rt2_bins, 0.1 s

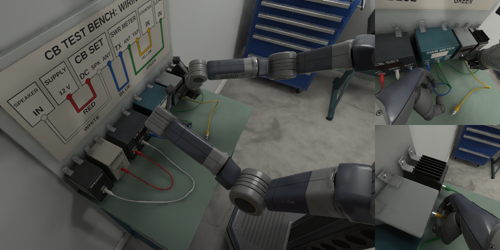R 678 -133 889, 40 36 -84, -1 -92 -40, 0, tips 16 38 105, 18 60 108, 7 45 63, -10 42 56, -22 42 51. L 577 35 951, -42 -58 -69, -88 8 47, 11, tips 17 -28 106, 18 -66 108, 6 -44 74, -10 -40 66, -22 -39 60. Base. Camera 326 458 1602, 29 -53 -80, -88 -47 -1

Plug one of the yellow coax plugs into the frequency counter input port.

0 128 128 128 128 128 128 255 128 128 128 128 128 128 128 128 128 128 128 128 128 128 128 128 128 128 128 128 128 225 128 128 128 128 128 128 128 128 128 128 128 128 128 128 128 128 128 128
